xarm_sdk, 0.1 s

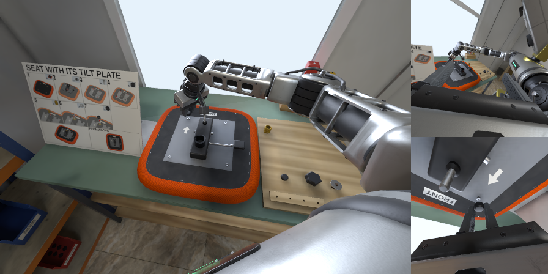R 580 -136 105, 33 11 -94, -33 94 0, 21. L 276 280 416, 21 -98 -7, -96 -22 17, 110. Base. Head -21 50. Camera 112 -28 517, 60 -23 -77, -36 -93 0
right.set_servo_cartesian([579.9, -136.3, 105.5, -179.9, 20.2, -160.8])
right.set_gripper_position(164)
left.set_servo_cartesian([276.3, 279.5, 415.9, 111.8, -79.2, -9.5])
left.set_gripper_position(850)
base.move(0.0, 0.0, 0.0)
head.move(-21.2, 50.0)

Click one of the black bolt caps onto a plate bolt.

right.set_servo_cartesian([580.0, -136.3, 96.5, -179.9, 20.2, -160.8])
right.set_gripper_position(0)
left.set_servo_cartesian([276.4, 279.5, 415.8, 111.8, -79.2, -9.5])
